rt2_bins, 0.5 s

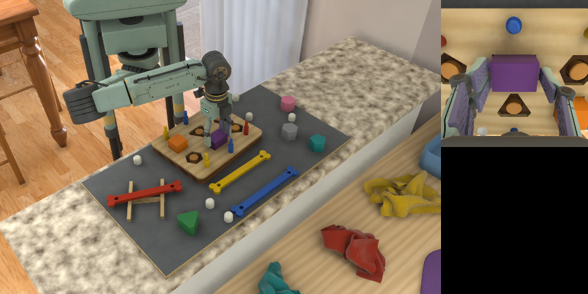R 527 181 74, 0 0 -100, 51 -86 0, 65. Base. Camera 1500 -88 954, -71 20 -68, 28 96 0

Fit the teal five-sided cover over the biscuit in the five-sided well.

0 131 141 156 128 128 130 117 128 128 128
